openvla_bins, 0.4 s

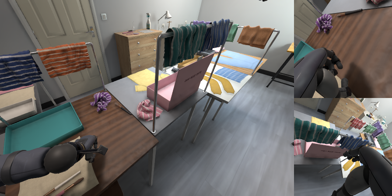R 325 -240 261, 0 77 64, -16 -63 76, 96, tips 15 -12 123, 21 106 124, 4 106 125, -13 107 122, -28 104 102. L -236 247 518, 0 77 63, 16 63 -76, 13, tips 17 -27 107, 18 -67 107, 7 -43 74, -10 -40 66, -21 -39 59. Base. Head -9 40. Camera 1358, 0 -77 -64

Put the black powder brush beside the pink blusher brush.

128 128 128 128 128 128 255 128 128 128 128 128 128 128 128 128 128 128 128 128 128 128 135 100 155 128 149 145 35 128 128 128 128 128 128 128 128 128 128 128 128 128 128 128 128 128 128 128 128
